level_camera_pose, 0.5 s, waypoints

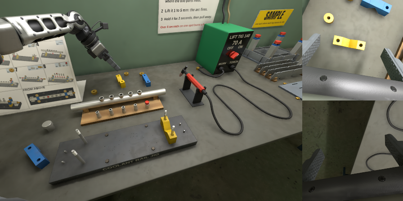R 400 185 147, 7 100 6, -66 0 75, 110. L -184 272 569, 46 85 25, 48 0 -88, 110. Base. Head 14 42. Camera 402, 0 68 74, 100 0 0
R600546287507600506434500575110 L454568392546585525548500412110 B500500500 E500500

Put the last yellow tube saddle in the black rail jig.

L455587393546585525548500413110
